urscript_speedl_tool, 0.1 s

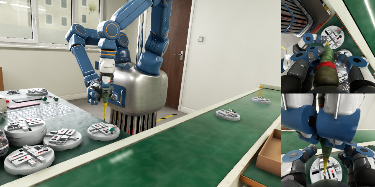R -133 218 767, 44 12 -89, -89 -6 -45, 48, tips 0 -36 116, 15 34 118, -15 34 118. L -125 170 758, 0 100 0, 14 0 -99, 17, tips 0 23 114, 17 -19 116, -18 -15 115. Camera 360, 2 24 97, 100 -8 0

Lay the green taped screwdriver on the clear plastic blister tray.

speedl(in_tool([0.000, 0.000, 0.000, 0.00, 0.00, 0.00]), a=5) # right
rq_move(157) # right
set_thumb([0.000, 0.029, 0.003]) # right
set_index([0.000, -0.031, 0.001]) # right
set_middle([0.000, -0.041, 0.001]) # right
speedl(in_tool([0.000, 0.000, 0.000, 0.00, 0.00, 0.00]), a=5) # left
rq_move(250) # left
set_thumb([0.000, 0.000, 0.000]) # left
set_index([0.000, 0.000, 0.000]) # left
set_middle([0.000, 0.000, 0.000]) # left
